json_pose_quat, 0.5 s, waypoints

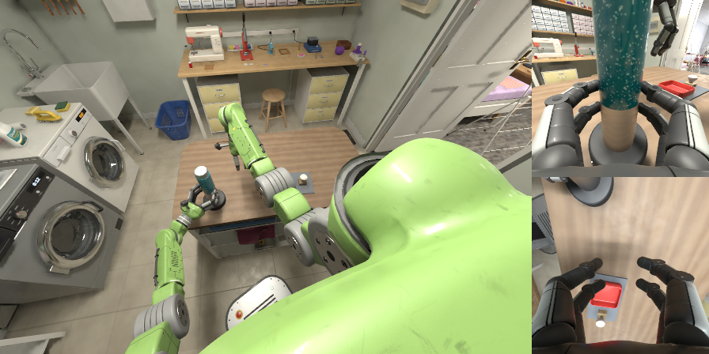R 611 -249 179, 0 0 -100, 95 -30 0, 47, tips 18 -32 147, 18 32 146, -18 32 146, -18 -32 146. L 594 -67 117, 49 -87 0, -87 -49 0, 51, tips 18 32 146, 18 -34 146, -18 -35 146, -18 32 146. Base. Head -34 54. Camera 95 -42 816, 48 -33 -81, -56 -83 0
{"right": {"position": [0.611, -0.249, 0.179], "rotation": [0.000, 0.807, 0.590, 0.001], "gripper": 0.047, "thumb": [0.018, -0.032, 0.147], "index": [0.018, 0.032, 0.146], "middle": [-0.018, 0.032, 0.146], "ring": [-0.018, -0.032, 0.146]}, "left": {"position": [0.594, -0.067, 0.117], "rotation": [0.358, 0.610, -0.358, 0.609], "gripper": 0.051, "thumb": [0.018, 0.032, 0.146], "index": [0.018, -0.034, 0.146], "middle": [-0.018, -0.035, 0.146], "ring": [-0.018, 0.032, 0.146]}, "base": [0.000, 0.000, 0.000], "head": [-0.597, 0.946]}

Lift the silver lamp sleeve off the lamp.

{"right": {"position": [0.611, -0.248, 0.178], "rotation": [0.001, 0.807, 0.590, 0.001], "thumb": [0.018, -0.031, 0.146]}, "left": {"position": [0.594, -0.067, 0.155], "rotation": [0.359, 0.610, -0.358, 0.609], "gripper": 0.036, "thumb": [0.018, 0.005, 0.136], "index": [0.018, 0.006, 0.130], "middle": [-0.018, 0.007, 0.130], "ring": [-0.018, -0.008, 0.130]}}
